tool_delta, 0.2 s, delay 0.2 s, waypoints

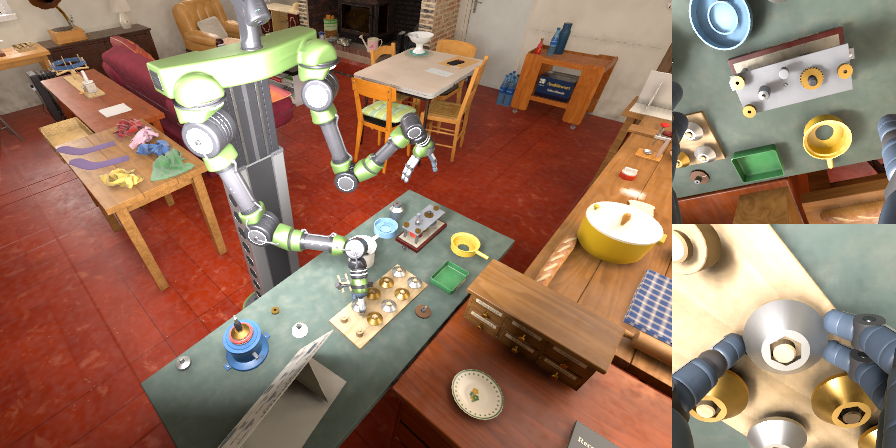R 53 1081 777, 0 100 0, -13 0 99, 51, tips 0 -35 145, 12 34 147, -12 34 146. L 326 809 1228, 0 100 0, 91 0 41, 126, tips 0 75 145, 12 -74 147, -12 -74 147. Base. Camera 1875, -2 66 75, 100 3 0

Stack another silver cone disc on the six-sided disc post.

R501500480500500501486t500504499i500497499m500497499 L500500500500500500500 B500500500
